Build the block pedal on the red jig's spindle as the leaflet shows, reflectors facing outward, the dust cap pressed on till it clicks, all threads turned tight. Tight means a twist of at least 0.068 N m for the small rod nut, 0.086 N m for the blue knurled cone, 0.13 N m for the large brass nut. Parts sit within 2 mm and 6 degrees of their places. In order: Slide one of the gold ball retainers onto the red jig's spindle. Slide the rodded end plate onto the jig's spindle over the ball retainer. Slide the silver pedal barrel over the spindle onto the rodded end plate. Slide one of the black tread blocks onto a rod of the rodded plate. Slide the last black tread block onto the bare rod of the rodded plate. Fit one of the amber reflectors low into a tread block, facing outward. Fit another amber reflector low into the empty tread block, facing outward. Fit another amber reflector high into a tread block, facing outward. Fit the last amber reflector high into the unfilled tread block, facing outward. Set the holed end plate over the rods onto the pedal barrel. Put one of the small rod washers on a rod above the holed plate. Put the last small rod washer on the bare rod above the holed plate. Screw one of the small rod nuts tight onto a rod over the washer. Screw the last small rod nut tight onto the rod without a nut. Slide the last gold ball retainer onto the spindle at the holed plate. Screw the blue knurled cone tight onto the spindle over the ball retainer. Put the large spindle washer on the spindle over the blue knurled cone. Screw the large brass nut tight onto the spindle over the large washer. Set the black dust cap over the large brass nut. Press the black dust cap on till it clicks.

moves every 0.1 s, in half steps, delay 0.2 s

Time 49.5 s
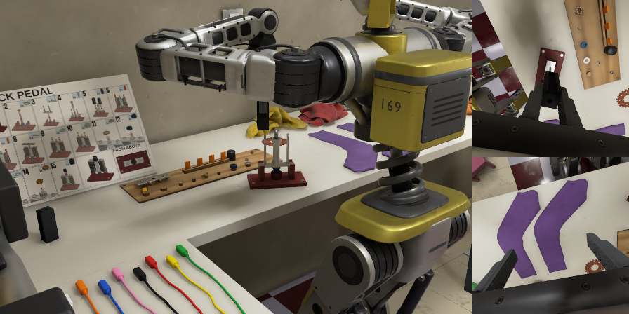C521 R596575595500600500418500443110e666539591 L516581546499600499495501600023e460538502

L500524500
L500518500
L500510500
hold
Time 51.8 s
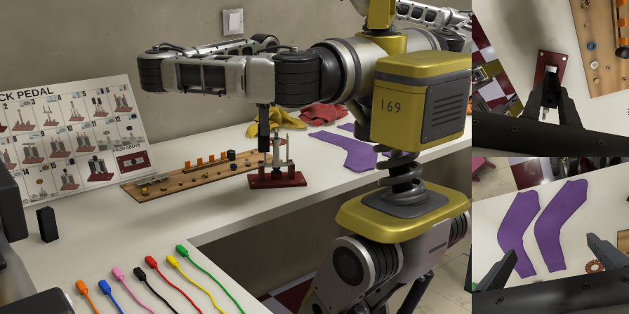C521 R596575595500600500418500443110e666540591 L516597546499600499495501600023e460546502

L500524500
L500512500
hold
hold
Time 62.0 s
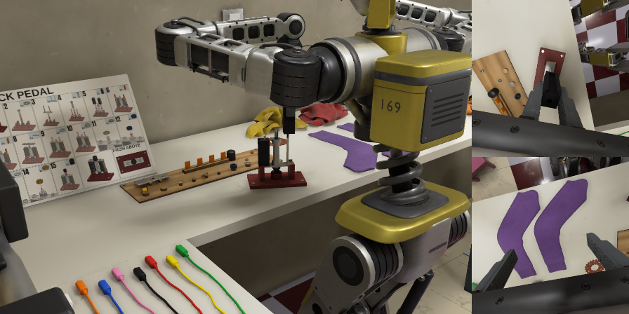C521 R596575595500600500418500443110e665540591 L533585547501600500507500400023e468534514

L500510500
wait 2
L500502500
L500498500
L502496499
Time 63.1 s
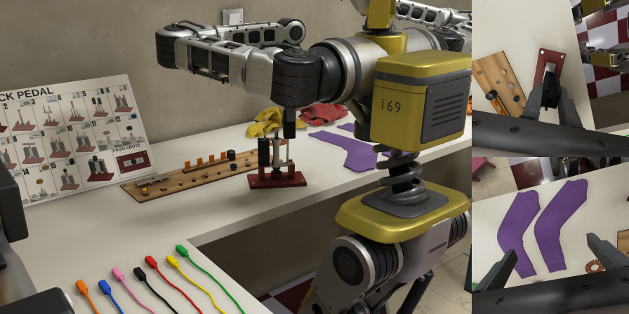C521 R596575595500600500418500443110e665540591 L533587547501600501507500400023e468535514

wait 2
L500502500
L500498500
L498496501
L498498501
hold
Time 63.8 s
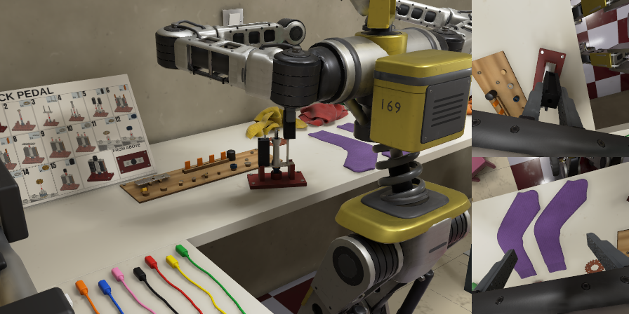C521 R596575595500600500418500443110e665540591 L533587547501600500507500400023e468535514

L500504500
L500506500
L500506500
hold
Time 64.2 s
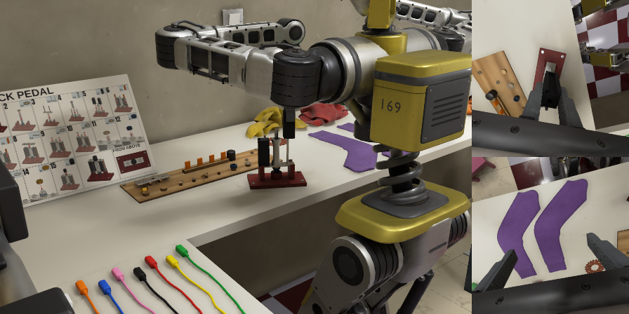C521 R596575595500600500418500443110e665540591 L533587547501600500507500400023e468535514

hold
hold
L500514500
L500528500
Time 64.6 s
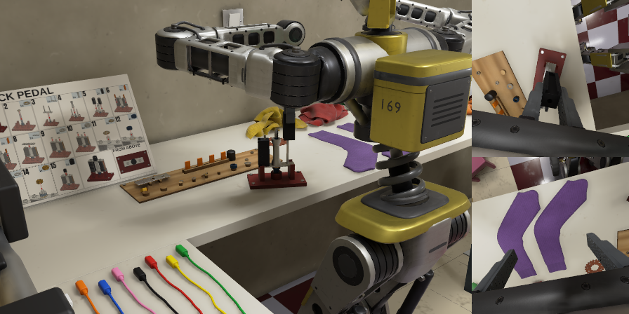C521 R596575595500600500418500443110e665540591 L533588547501600500507500400023e468535514

L500544500
L500554500
L500552500
L500546500e501520502
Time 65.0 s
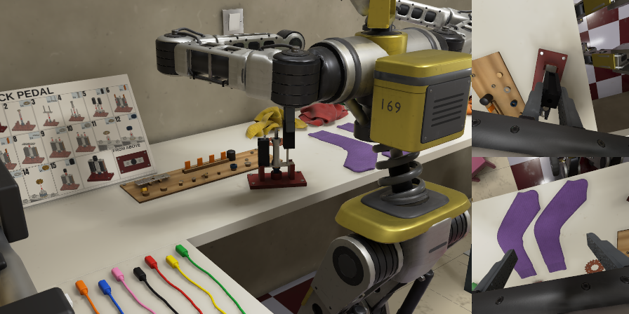C521 R596575595500600500418500443110e665540591 L533597547501600500507500400023e467541515

L500536500e501514502
L500522500e498510501
L500510500e500504500
hold
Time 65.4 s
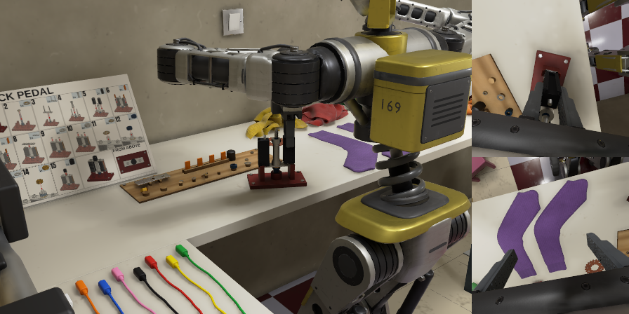C521 R596575595500600500418500443110e665540591 L533605547501600500507500400023e468544515

hold
L500502500500500500510
L500502500500500500508
hold
hold
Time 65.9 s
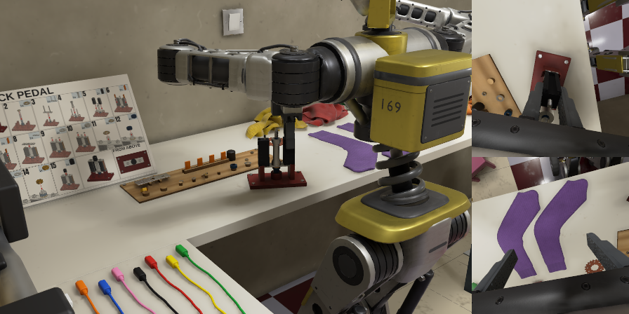C521 R596575595500600500418500443110e665540591 L533605547501600501507501400033e468544515

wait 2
L500480500
L500462500
L500458500
L500464500
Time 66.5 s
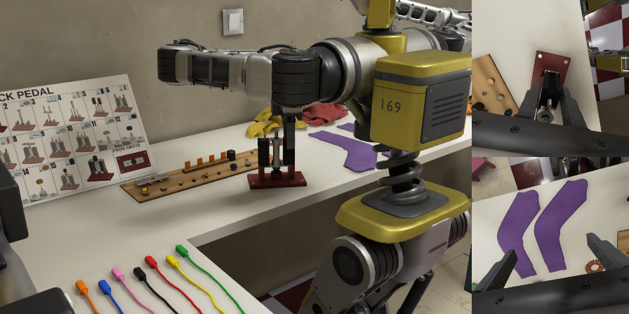C521 R596575595500600500418500443110e665540591 L533602547501600501507500400031e468542515

L498468501
L495468504500504500500
L482464515500512500500
L463466528500524500495
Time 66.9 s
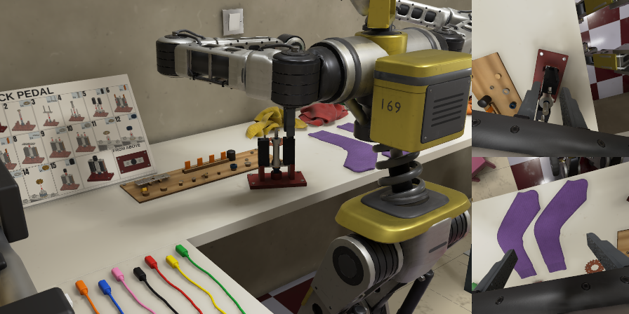C521 R596575595500600500418500443110e665540591 L532594547501600501507501400031e467538514

L443486544500538500500
L426512556500548500500
L418534561500554500500
L417544564501556502500
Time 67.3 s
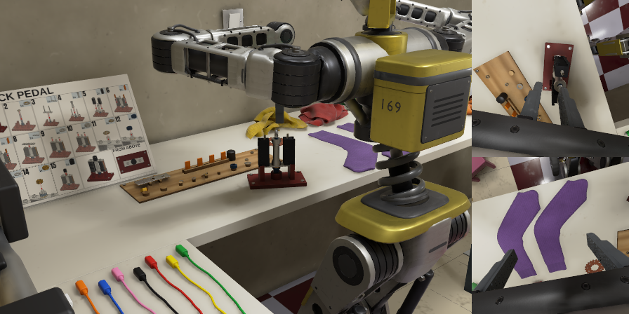C521 R596575595500600500418500443110e665540591 L523590555501600500484501401026e464539510

L417548564501556502500e497522497
L418550563501556502500e501518504
L422550562501554502500e505518509
L427550558501552502500
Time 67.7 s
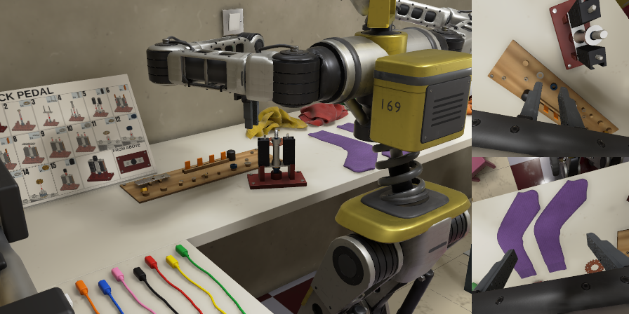C521 R596575595500600500418500443110e666540591 L504599569501600500446500416026e464544509

L440546547503542501500
L457542534503530501500
L477538519501516502500
L494530506500506500500
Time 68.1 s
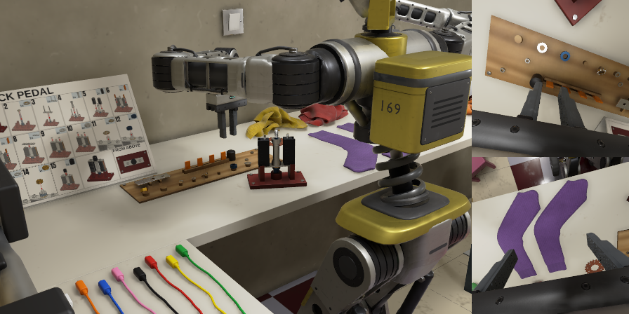C521 R596575595500600500418500443110e665541591 L490610580500600500421500439026e466549513

L501518502
hold
hold
hold
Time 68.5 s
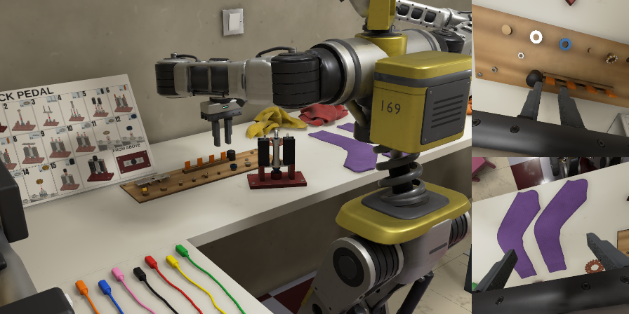C521 R596575595500600500418500443110e665541591 L488615582500600500418500443026e467551513

hold
L502516499500496500500
L502534499500494500500
L500536500500496500500
L499528498
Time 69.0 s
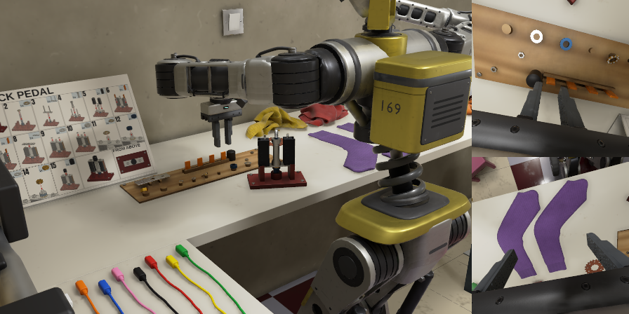C521 R596575595500600500418500443110e665541592 L488616582500600500418500442026e467552513

L499516498
hold
L500510500500500500485
hold
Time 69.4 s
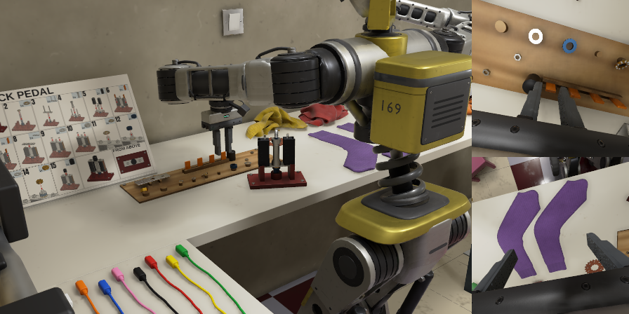C521 R596575595500600500418500443110e665540591 L488621582500600500419500441026e467555513

L499510496
hold
L497510497496500501496
hold
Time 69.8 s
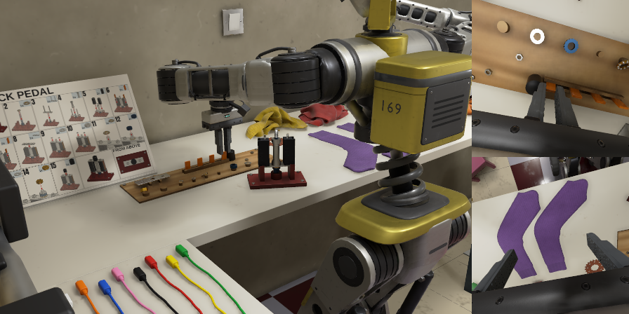C521 R596575595500600500418500443110e665541591 L488621582500600501419501441015e467555513

hold
L499492496
L499476496
L500468500e497478499
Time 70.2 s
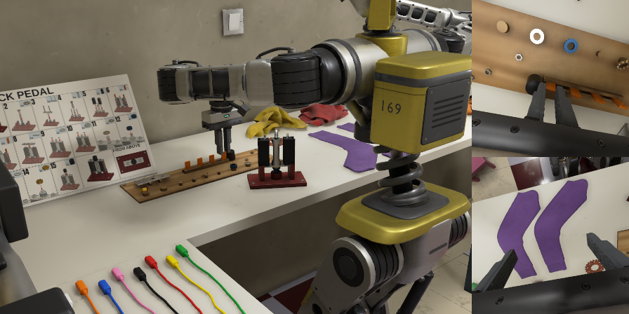C521 R596575595500600500418500443110e665541591 L488621582500600500419500441015e467555513

L502472499500498500500
L504474494500494500500
L511468483500486500500
L524454466500474500500
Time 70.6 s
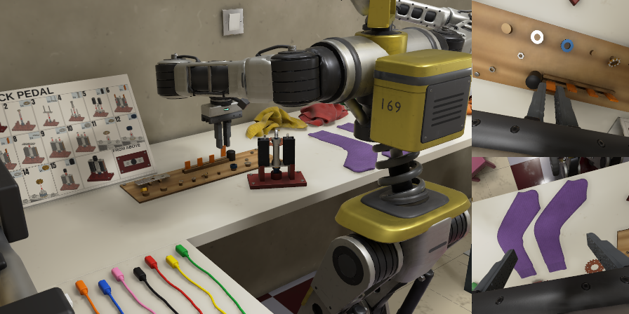C521 R596575595500600500418500443110e665540591 L488615581500600500420500440015e466551513

L535444449500460500500
L544438438500450500500
Re502500499 L549436429499444498500e482464466
L552434426499442498500
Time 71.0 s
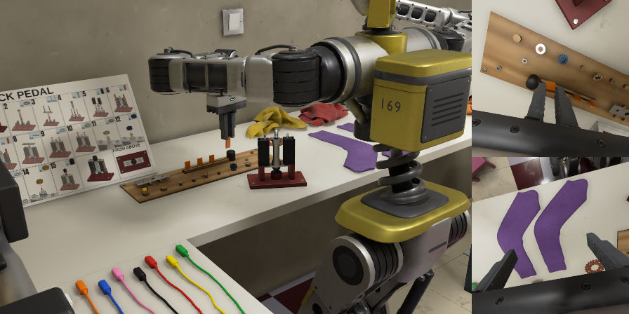C521 R596575595500600500418500443110e665540591 L494604573500600500437500423015e462546507

L552434426497440499500
L551440429497442499500
L547448435498446501500
L538466446498456501500
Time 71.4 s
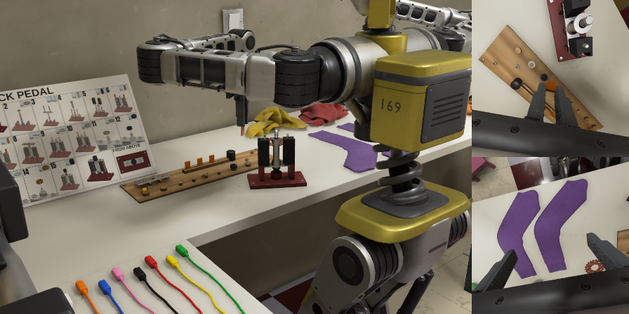C521 R596575595500600500418500443110e666540591 L505590556500600500476500403015e459538500

L527484463499468498500
L514504480499484498500
L504518494
L502518499
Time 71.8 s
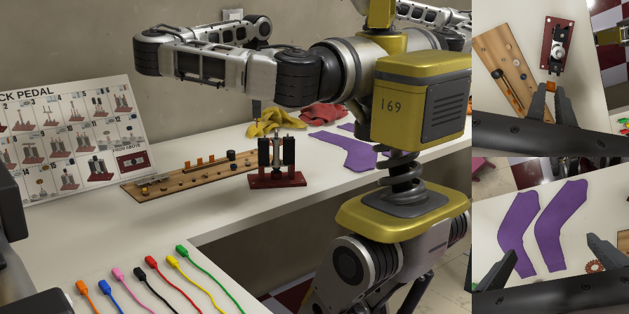C521 R596575595500600500418500443110e665540591 L513584546500600500505500400015e459535498

L500508500500500500500
L500500500
hold
L501502502
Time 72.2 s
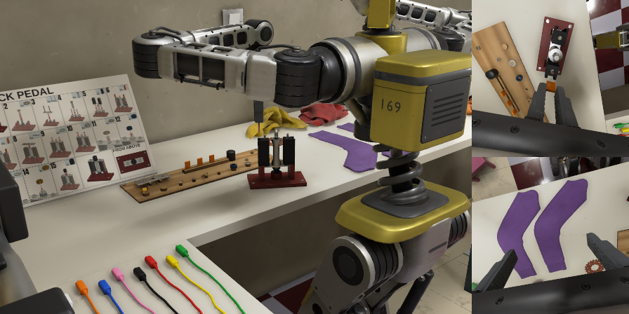C521 R596575595500600500418500443110e665540591 L513587546500600500506500400015e459537499

L501512502501500496500
L503524501502500493500
L502526499502502495500
L502522499
L500512500
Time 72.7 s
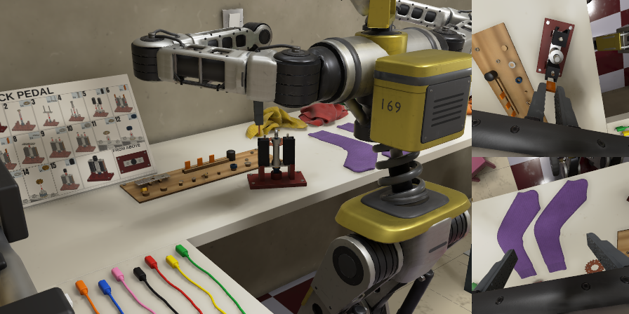C521 R596575595500600500418500443110e665540591 L513590546503600501506501400015e458539497

hold
hold
L500510500e500500500
L500522500e500504500
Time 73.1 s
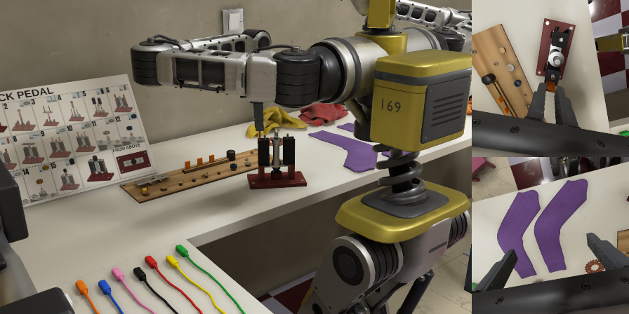C521 R596575595500600500418500443110e665540591 L513592546503600501505501400015e458540497

L500524500
L500520500
hold
hold
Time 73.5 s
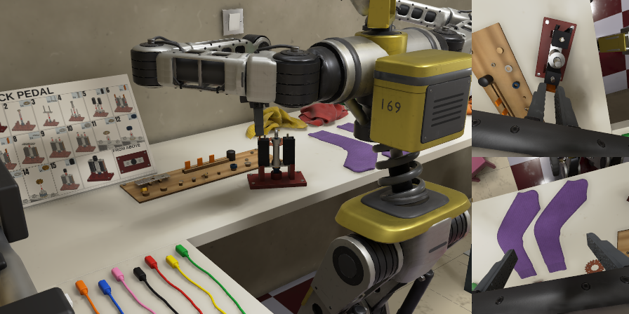C521 R596575595500600500418500443110e666540591 L513596546503600501505501400015e458542497

L500500500
hold
L500500500500500500510
L500500500500500500508
hold
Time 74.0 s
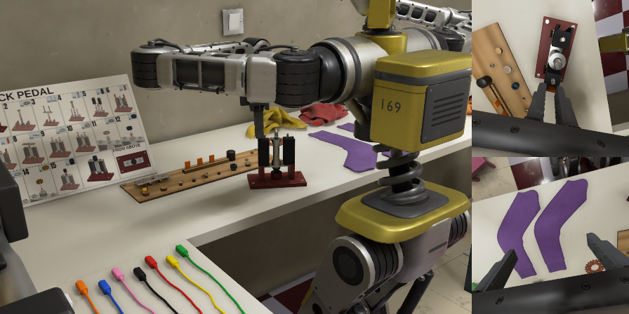C521 R596575595500600500418500443110e665540591 L513597546503600501505501400015e458542497

hold
hold
hold
L493496505500504500500
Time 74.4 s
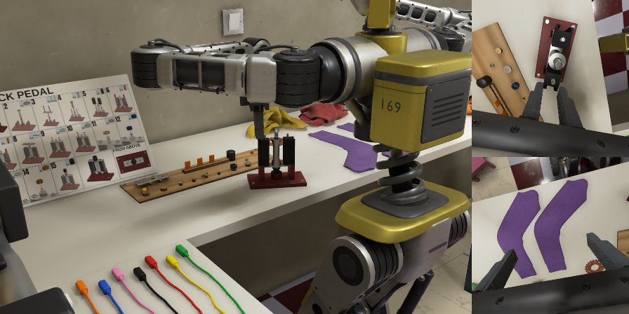C521 R596575595500600500418500443110e665540591 L513597546503600501505501400023e458542497

L485492512500512500500
L471496527500526500500
L455504541499538503504
L440514553499550503500
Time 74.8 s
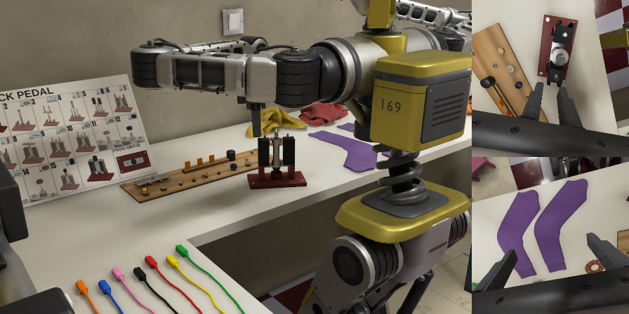C521 R596575595500600500418500443110e665540591 L510596549503600501495501400023e457542497

L430520561501560502500
L425524565501566502500
L427528564501566502500e508506523
L430532561503562503500
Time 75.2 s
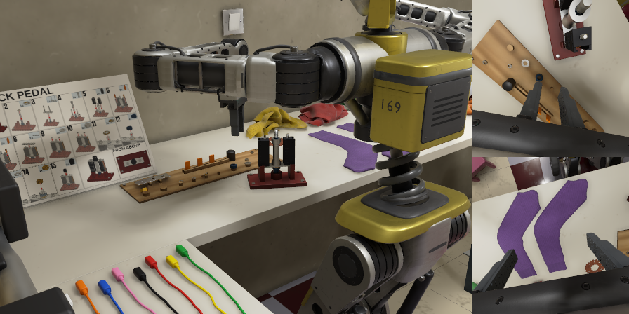C521 R596575595500600500418500443110e665540591 L495600562502600499453500412027e459545500

L437534556503556503500
L452540543501542502500
L466542531503530501500
L483538517503516501500
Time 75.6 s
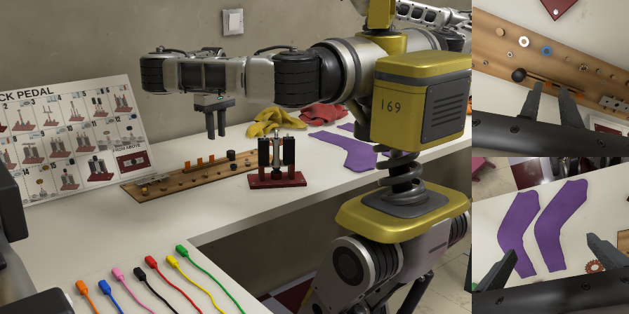C521 R596575595500600500418500443110e665540591 L482608574501600499422500437027e461548505

L496532506
L500518500
hold
hold
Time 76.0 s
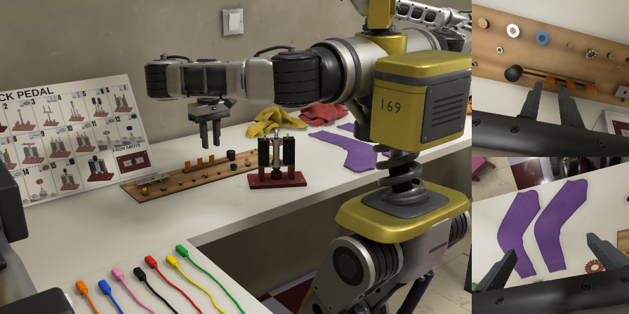C521 R596575595500600500418500443110e665540591 L479615576500600500418500443027e462551506

hold
L501518502500498500500
L502534499
L502536499500498500500
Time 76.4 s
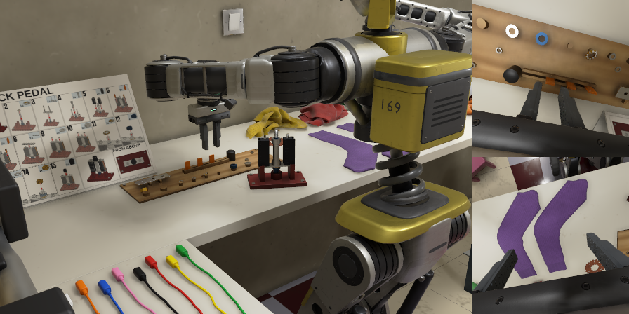C521 R596575595500600500418500443110e665540591 L480616576500600500418500442027e462552506

L500528500
L500516500
hold
hold
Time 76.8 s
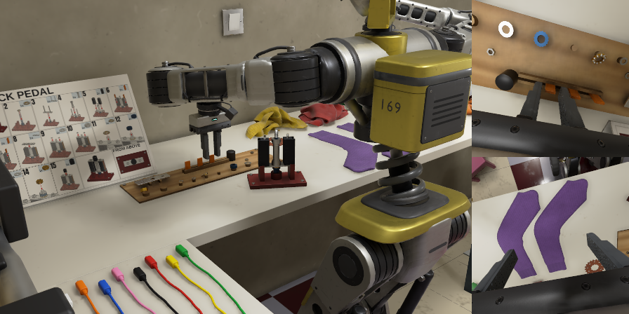C521 R596575595500600500418500443110e665540591 L480622576500600500419500441027e463555507

L500500500500500500484
hold
hold
hold
hold
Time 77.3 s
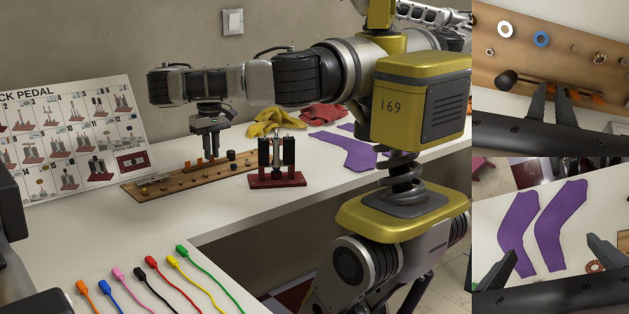C521 R596575595500600500418500443110e665540591 L480622576500600500419500441015e463555507

hold
L500484500
L500470500e497480497
L500470500e497480497
L504478499500502500500e497486499
L513478495500514500500
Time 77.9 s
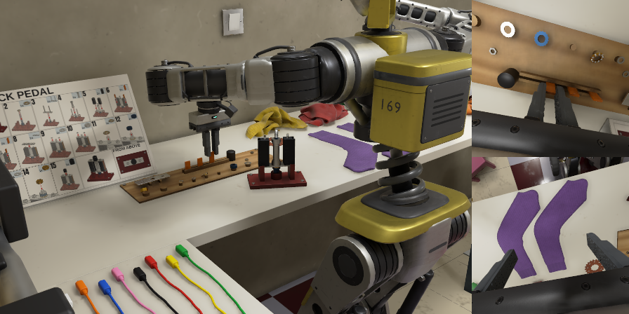C521 R596575595500600500418500443110e666539591 L480618576500600500419500441015e462552506

L523470488500528500500
L543462478500546500500
L559458470500562500500
L568454465500576500500
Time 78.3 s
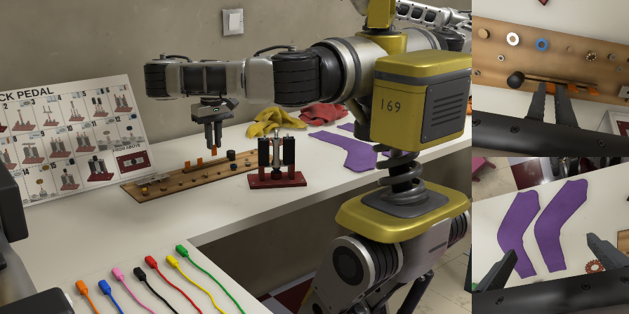C521 R596575595500600500418500443110e666540591 L484612574500600500411500455015e461549505

L574454463497582499500e499472503
L576456462497584499500
L578458462500584500500
L578456462500584500500
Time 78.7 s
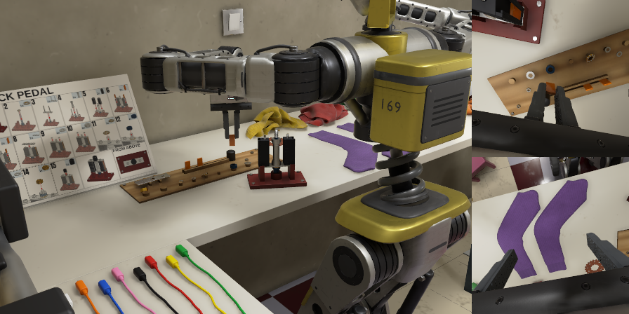C521 R596575595500600500418500443110e665540591 L499602566500600500401500512015e461544505

L578456462499584498500
L578458462497584499500
L576458462498584501500e519474529
L572462464500580500500e524474532
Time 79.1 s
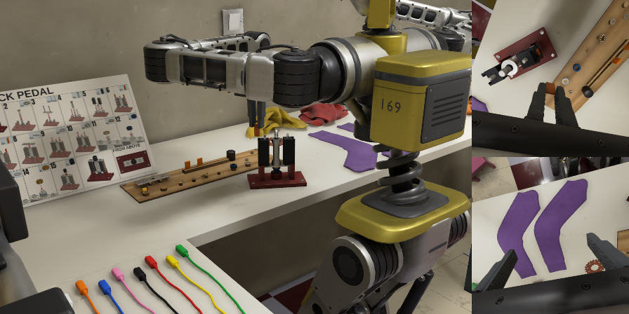C521 R596575595500600500418500443110e665540591 L516593557500600500428500570015e464540509

L566470466499572498500e523482530
L552482473499558498500
L536494483500540500500
L520510491500520500500
